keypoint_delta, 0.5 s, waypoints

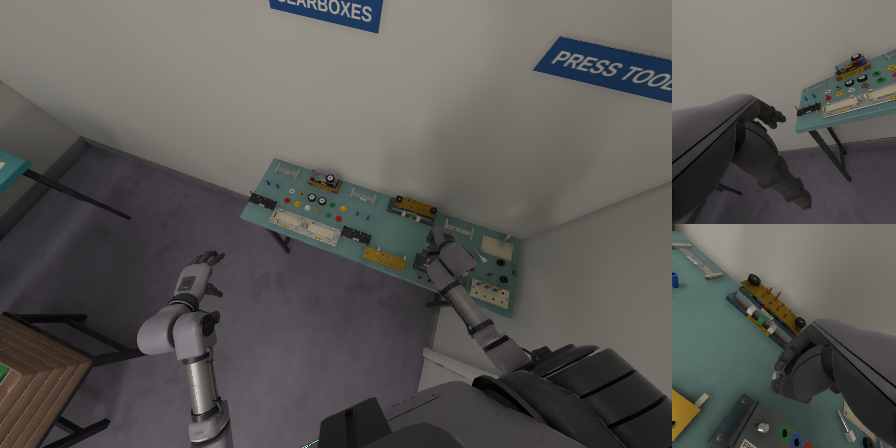R 361 847 250, 0 100 0, 23 0 97, 10, tips 15 32 125, 21 57 125, 5 57 125, -12 42 56, -28 40 51. L -354 701 108, 1 97 23, 10 23 -97, 96, tips 15 12 123, 26 -105 124, 5 -106 125, -16 -106 122, -40 -102 103. Base. Camera 933, 0 93 36, 100 0 0

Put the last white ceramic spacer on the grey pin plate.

R491479446508500510490500491t501514496i500494498m500494497r500501499l500500500 L500500500500501500500500500 B500500500
